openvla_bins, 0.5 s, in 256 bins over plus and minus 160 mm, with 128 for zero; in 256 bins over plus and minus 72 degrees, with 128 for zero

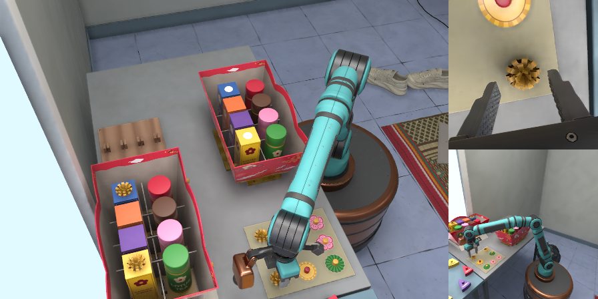R 149 333 1218, 0 64 77, 27 74 -61, 55. Base. Camera 1188, 1 -64 -77

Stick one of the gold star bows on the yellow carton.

128 139 141 128 128 128 127 128 128 128
